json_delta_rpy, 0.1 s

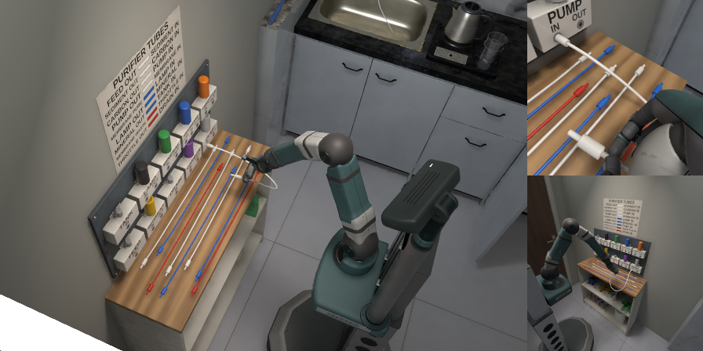R 542 -191 922, 35 43 -83, 23 -90 -37, 0, tips 18 38 107, 19 52 109, 7 45 63. Base. Camera 115 889 2517, 18 -57 -80, -92 -38 6

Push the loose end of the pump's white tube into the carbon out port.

{"arm": {"position": {"x": 22.4, "y": -3.1, "z": -5.1}, "rotation": {"roll": 1.8, "pitch": -0.8, "yaw": -2.5}}}
